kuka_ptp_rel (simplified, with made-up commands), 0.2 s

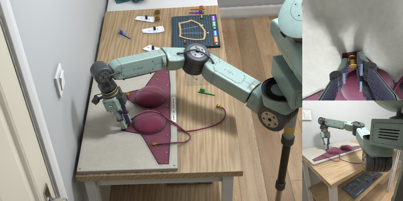R joints 52 107 -91 65 -67 107 36, 771 -176 44, -21 8 -97, -35 -94 0, 15. Torso joints 575. Base. Camera 798 1261 1366, -7 -76 -65, -98 16 -8

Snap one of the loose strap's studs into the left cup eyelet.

PTP_REL {A1 0.03, A2 -0.15, A3 -0.07, A4 0.17, A5 -0.08, A6 -0.18, A7 0.08}
GRIP(12.6)
